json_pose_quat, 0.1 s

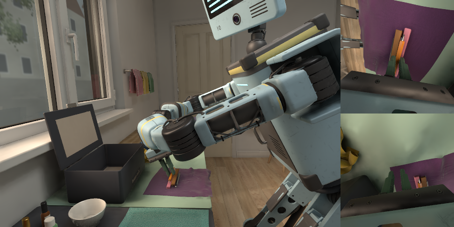R 494 -114 39, -1 -1 -100, -99 13 0, 18. L 450 -1 33, -38 0 -93, 92 -4 -38, 11. Base. Camera 332 792 389, 13 -98 -14, -99 -13 -5
{"right": {"position": [0.494, -0.114, 0.039], "rotation": [0.006, 0.659, -0.752, 0.003], "gripper": 0.018}, "left": {"position": [0.450, -0.001, 0.033], "rotation": [0.133, -0.707, -0.680, 0.140], "gripper": 0.011}, "base": [0.000, 0.000, 0.000]}

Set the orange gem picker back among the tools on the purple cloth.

{"right": {"position": [0.493, -0.114, 0.039]}, "left": {"position": [0.450, -0.001, 0.029], "rotation": [0.132, -0.707, -0.680, 0.139], "gripper": 0.000}}
